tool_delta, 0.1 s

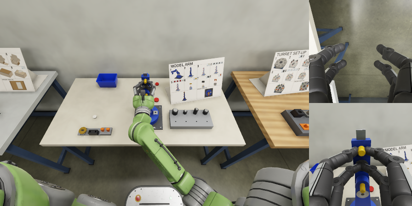R -46 447 460, 1 0 100, 100 1 -1, 7, tips 19 -9 146, 18 14 146, -18 6 146, -18 -4 146. L -603 602 76, 1 100 0, 1 0 -100, 58, tips 18 37 146, 18 -37 147, -18 -37 147, -18 37 147. Base. Head 0 52. Camera 804, 0 79 61, 100 0 0

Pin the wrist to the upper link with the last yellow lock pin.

R500500501500500500493t500513494i500480491m500481490r500520489 L500500500500500500501t500500500i500500500m500500500r500500500 B500500500
